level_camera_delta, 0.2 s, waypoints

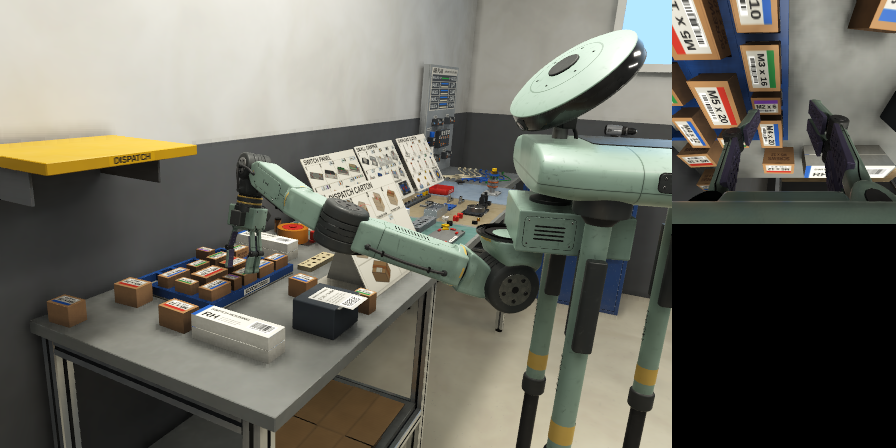R -224 458 1274, -12 98 -18, 86 1 -51, 61. Base. Camera 553, 1 26 97, 100 -4 0

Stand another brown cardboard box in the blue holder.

R543484476501503500502 B500500500
